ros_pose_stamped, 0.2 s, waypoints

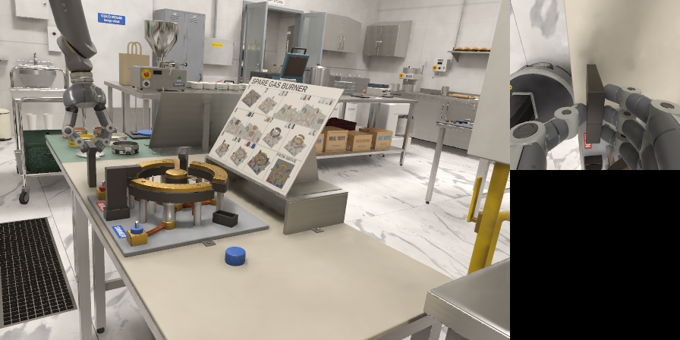R 368 468 133, 8 -14 -99, 100 0 8, 14, tips 0 -20 175, 30 17 178, 0 17 178, -30 17 177. Base. Camera 211 -740 405, 49 83 -27, 87 -49 8
pose: {position: {x: 0.3685, y: 0.4677, z: 0.1334}, orientation: {x: 0.707, y: 0.702, z: -0.021, w: 0.080}}
gripper: {position: 0.0143}
thumb: {thumb_x: 0.0000, thumb_y: -0.0203, thumb_z: 0.1753}
index: {index_x: 0.0303, index_y: 0.0175, index_z: 0.1777}
middle: {middle_x: 0.0000, middle_y: 0.0173, middle_z: 0.1779}
ring: {ring_x: -0.0303, ring_y: 0.0174, ring_z: 0.1775}
base: {forward: 0.0000, left: 0.0000, turn_left: 0.000}

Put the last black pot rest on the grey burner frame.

pose: {position: {x: 0.3731, y: 0.4621, z: 0.1745}, orientation: {x: 0.708, y: 0.701, z: -0.020, w: 0.079}}
gripper: {position: 0.0000}
thumb: {thumb_x: 0.0000, thumb_y: 0.0001, thumb_z: 0.1662}
index: {index_x: 0.0303, index_y: 0.0067, index_z: 0.1739}
middle: {middle_x: 0.0000, middle_y: 0.0050, middle_z: 0.1733}
ring: {ring_x: -0.0303, ring_y: 0.0071, ring_z: 0.1736}
